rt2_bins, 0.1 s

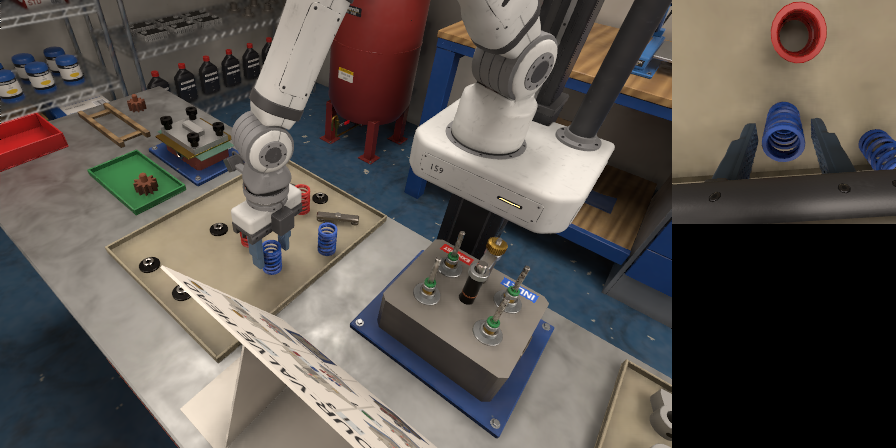R 524 -164 47, 0 0 -100, -100 1 0, 50. Base. Camera 841 207 570, -59 -44 -68, -64 77 6

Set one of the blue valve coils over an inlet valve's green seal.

0 128 128 129 128 128 128 233 128 128 128
